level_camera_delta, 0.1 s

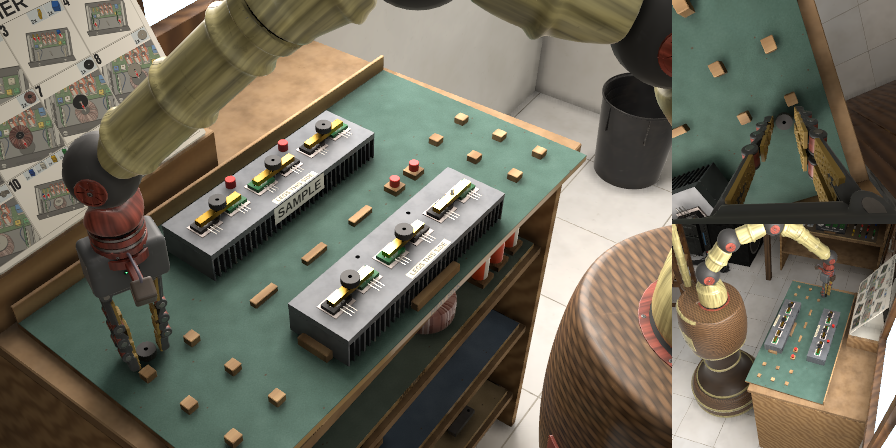R -257 850 730, 0 100 0, -86 0 -50, 31. Base. Camera 890, -1 67 74, 100 2 0

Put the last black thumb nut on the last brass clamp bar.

R500503500 B500500500
